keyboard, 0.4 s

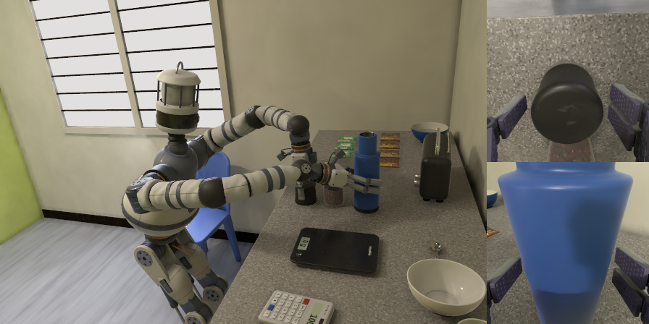R 338 551 1109, 93 31 20, 20 0 -98, 104. L 151 613 1198, 5 100 -2, 38 0 93, 95. Camera 655, -4 38 93, 99 10 0

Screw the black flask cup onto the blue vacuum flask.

R> x43 L> x40
